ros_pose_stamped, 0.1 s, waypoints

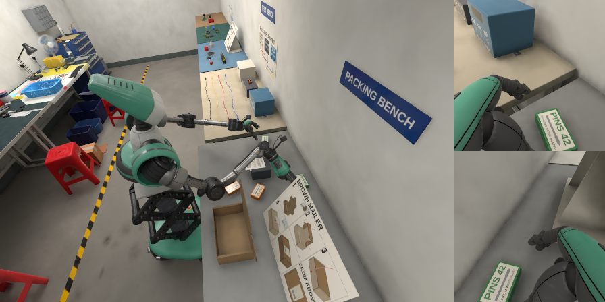R 661 -367 89, 59 -16 -79, -26 -97 0, 96, tips 15 -12 123, 24 105 124, 6 106 125, -10 40 66, -21 39 60. L 673 27 90, 52 -34 -78, -56 -83 0, 96, tips 15 12 123, 24 -105 124, 6 -106 125, -10 -40 66, -22 -39 60. Base. Camera 148 -891 961, 23 69 -69, 91 -41 -11
right_pose: {position: {x: 0.6605, y: -0.3670, z: 0.0889}, orientation: {x: 0.939, y: -0.125, z: 0.318, w: 0.044}}
right_gripper: {position: 0.0960}
right_thumb: {thumb_x: 0.0151, thumb_y: -0.0123, thumb_z: 0.1230}
right_index: {index_x: 0.0238, index_y: 0.1054, index_z: 0.1243}
right_middle: {middle_x: 0.0062, middle_y: 0.1063, middle_z: 0.1253}
right_ring: {ring_x: -0.0097, ring_y: 0.0399, ring_z: 0.0662}
right_little: {little_x: -0.0209, little_y: 0.0386, little_z: 0.0599}
left_pose: {position: {x: 0.6726, y: 0.0273, z: 0.0904}, orientation: {x: 0.903, y: -0.276, z: 0.316, w: 0.094}}
left_gripper: {position: 0.0960}
left_thumb: {thumb_x: 0.0151, thumb_y: 0.0123, thumb_z: 0.1230}
left_index: {index_x: 0.0238, index_y: -0.1054, index_z: 0.1243}
left_middle: {middle_x: 0.0059, middle_y: -0.1061, middle_z: 0.1253}
left_ring: {ring_x: -0.0098, ring_y: -0.0401, ring_z: 0.0660}
left_little: {little_x: -0.0215, little_y: -0.0394, little_z: 0.0596}
base: {forward: 0.0000, left: 0.0000, turn_left: 0.000}

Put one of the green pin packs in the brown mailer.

right_pose: {position: {x: 0.6780, y: -0.3719, z: 0.0666}, orientation: {x: 0.939, y: -0.121, z: 0.317, w: 0.048}}
right_thumb: {thumb_x: 0.0149, thumb_y: -0.0120, thumb_z: 0.1231}
right_middle: {middle_x: 0.0054, middle_y: 0.1063, middle_z: 0.1253}
right_ring: {ring_x: -0.0098, ring_y: 0.0400, ring_z: 0.0660}
right_little: {little_x: -0.0207, little_y: 0.0383, little_z: 0.0601}
left_pose: {position: {x: 0.6893, y: 0.0214, z: 0.0683}, orientation: {x: 0.902, y: -0.277, z: 0.315, w: 0.096}}
left_thumb: {thumb_x: 0.0150, thumb_y: 0.0120, thumb_z: 0.1231}
left_middle: {middle_x: 0.0055, middle_y: -0.1062, middle_z: 0.1253}
left_ring: {ring_x: -0.0098, ring_y: -0.0402, ring_z: 0.0659}
left_little: {little_x: -0.0207, little_y: -0.0388, little_z: 0.0598}
base: {forward: -0.0004, left: -0.0004, turn_left: 0.000}
